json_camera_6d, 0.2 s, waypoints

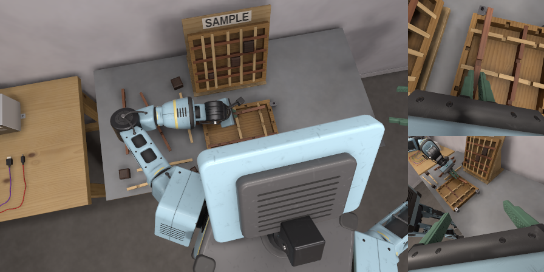R 641 -105 806, -75 -18 63, 41 -88 23, 110. L 130 -97 1066, 45 -4 89, 24 97 -8, 11. Base. Camera 1113, 0 -22 -98
{"right": {"position": [0.641, -0.105, 0.806], "rotation": [-0.518, -0.432, -0.738, 0.405, -0.884, 0.233], "gripper": 0.110}, "left": {"position": [0.130, -0.097, 1.066], "rotation": [0.861, -0.246, -0.445, 0.236, 0.969, -0.080], "gripper": 0.011}, "base": [0.000, 0.000, 0.000]}

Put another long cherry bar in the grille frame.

{"right": {"position": [0.640, -0.105, 0.806], "rotation": [-0.519, -0.426, -0.741, 0.394, -0.889, 0.235], "gripper": 0.110}, "left": {"position": [0.173, -0.108, 1.090], "rotation": [0.863, -0.225, -0.453, 0.212, 0.974, -0.081], "gripper": 0.000}, "base": [0.000, 0.000, 0.000]}
